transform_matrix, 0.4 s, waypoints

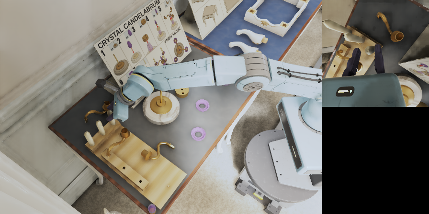R 889 29 112, 65 3 -76, 5 -100 0, 36. Camera 708 526 878, 0 -55 -84, -100 1 -1
matrix: 0.754 0.053 0.655 0.889 0.040 -0.999 0.034 0.029 0.656 0.000 -0.755 0.112; gripper: 0.036

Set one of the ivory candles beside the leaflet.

matrix: 0.753 0.052 0.656 0.896 0.034 -0.999 0.040 0.033 0.658 -0.008 -0.753 0.087
